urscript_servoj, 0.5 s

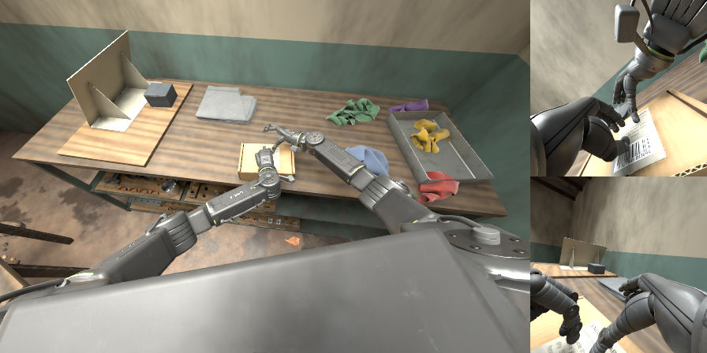R joints 34 29 -45 63 122 -27 -49, 616 -108 902, 15 70 -70, 87 24 43, 81, tips 17 -12 100, 18 89 104, 4 89 105, -11 90 103, -24 88 86. L joints 33 3 -75 78 -37 -67 89, 536 -89 890, 54 -6 -84, -84 -1 -54, 16, tips 14 -30 102, 20 -59 105, 5 -59 105, -8 -34 55, -18 -33 50. Torso joints 827. Base. Head -9 60. Camera 118 -11 1480, 49 -8 -87, -16 -99 0
servoj([0.5890, 0.5000, -0.7872, 1.0968, 2.1303, -0.4663, -0.8550]) # right
rq_move(0) # right
set_thumb([0.017, -0.012, 0.100]) # right
set_index([0.018, 0.089, 0.104]) # right
set_middle([0.004, 0.089, 0.105]) # right
set_ring([-0.011, 0.090, 0.103]) # right
set_little([-0.024, 0.088, 0.086]) # right
servoj([0.5748, 0.0563, -1.3114, 1.3697, -0.6492, -1.1642, 1.5613]) # left
rq_move(203) # left
set_thumb([0.014, -0.030, 0.102]) # left
set_index([0.020, -0.059, 0.105]) # left
set_middle([0.005, -0.059, 0.105]) # left
set_ring([-0.008, -0.034, 0.055]) # left
set_little([-0.018, -0.033, 0.050]) # left
set_torso([0.827])
set_base([0.000, 0.000, 0.0000])
set_head([-0.1610, 1.0487])

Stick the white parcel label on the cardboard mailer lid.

servoj([0.6413, 0.4314, -0.7406, 0.9464, 2.1433, -0.5459, -0.9338]) # right
set_thumb([0.008, -0.013, 0.100]) # right
servoj([0.5442, 0.1241, -1.3350, 1.4730, -0.6523, -1.1394, 1.5374]) # left
rq_move(141) # left
set_thumb([0.011, -0.010, 0.105]) # left
set_ring([-0.009, -0.034, 0.055]) # left
set_base([0.000, 0.000, 0.0001])
set_head([-0.1580, 1.0479])
